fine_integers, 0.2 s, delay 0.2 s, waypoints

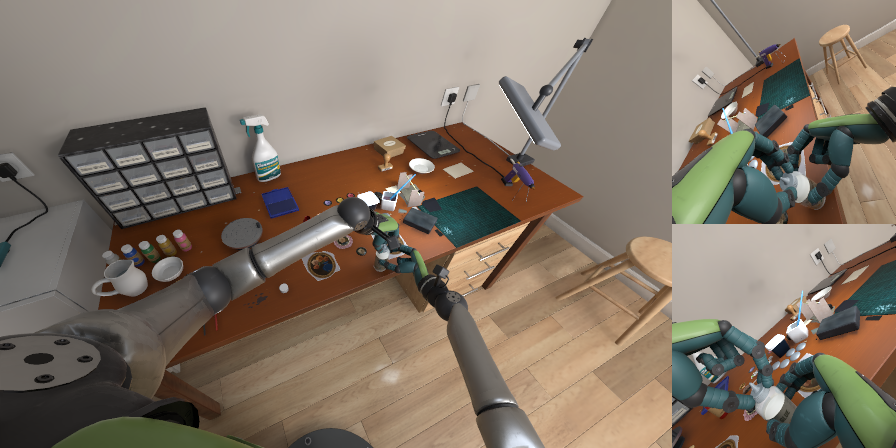R 612 98 60, 0 96 -27, 100 0 0, 31, tips 15 23 124, 23 70 126, 7 69 125, -10 43 56, -22 42 51. L 608 109 102, 2 -5 -100, -91 40 -4, 15, tips 15 -33 123, 23 -63 124, 5 -63 124, -10 -43 56, -22 -42 51. Camera 122 34 702, 62 29 -73, 42 -91 0
61200,9838,5959,-14083,-14008,-10679,3090,1548,2320,12423,2338,6970,12555,696,6851,12532,-1040,4259,5595,-2182,4168,5118,60822,10871,10219,17124,-26242,852,1487,1483,-3350,12309,2270,-6325,12442,534,-6348,12399,-994,-4313,5575,-2175,-4154,5108

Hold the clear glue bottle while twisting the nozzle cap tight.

61171,9838,5907,-14020,-14061,-10628,1558,1691,4856,11630,2183,5454,12156,626,5675,12120,-1054,4227,5599,-2111,4078,5186,61095,11123,10119,6181,-30384,983,30,1651,-5786,11306,2103,-4942,11953,536,-5030,11827,-1007,-4342,5553,-2079,-3983,5282
